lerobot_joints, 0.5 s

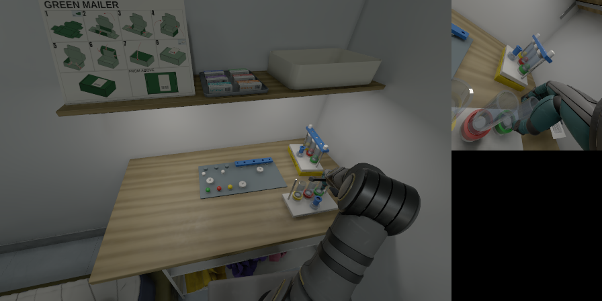R joints 49 30 9 103 26 3 -33, 478 -336 96, 10 -7 -99, 81 -57 13, 35, tips 12 15 105, 18 63 106, 3 62 105. Torso joints 528. Base. Camera 24 149 710, 76 -8 -64, -10 -99 0
{"j1.pos": 48.9, "j2.pos": 30.3, "j3.pos": 8.6, "j4.pos": 103.5, "j5.pos": 25.9, "j6.pos": 2.9, "j7.pos": -33.3, "grip.pos": 43, "thumb_x.pos": 12.1, "thumb_y.pos": 15.0, "thumb_z.pos": 105.0, "index_x.pos": 17.7, "index_y.pos": 62.7, "index_z.pos": 105.7, "middle_x.pos": 3.5, "middle_y.pos": 62.4, "middle_z.pos": 105.5, "t1.pos": 527.6, "forward.pos": 0.0, "left.pos": 0.0, "turn_left.pos": 0.0}

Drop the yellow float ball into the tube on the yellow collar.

{"j1.pos": 35.7, "j2.pos": 18.5, "j3.pos": -3.2, "j4.pos": 103.2, "j5.pos": 20.9, "j6.pos": 16.1, "j7.pos": -25.3, "grip.pos": 43, "thumb_x.pos": 12.1, "thumb_y.pos": 15.7, "thumb_z.pos": 105.0, "index_x.pos": 17.7, "index_y.pos": 63.7, "index_z.pos": 105.7, "middle_x.pos": 3.5, "middle_y.pos": 63.4, "middle_z.pos": 105.5, "t1.pos": 527.6, "forward.pos": 0.1, "left.pos": 0.1, "turn_left.pos": 0.0}
